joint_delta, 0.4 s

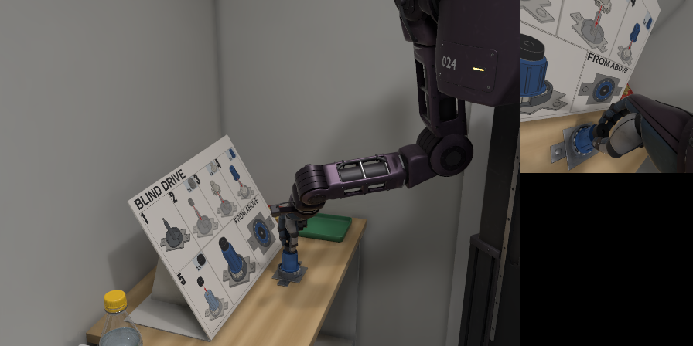R joints -19 0 17 102 -31 -78 84, 240 -348 74, 0 0 -100, -9 -100 0, 18, tips 14 23 104, 21 55 105, 6 54 105, -9 36 47, -18 36 43. Torso joints 901. Base. Camera 728 666 674, -36 -86 -36, -92 39 -2

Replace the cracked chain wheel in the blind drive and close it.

R494502498503502510498499t500498500i500501501m500501500r500500500l500500500 B500500500
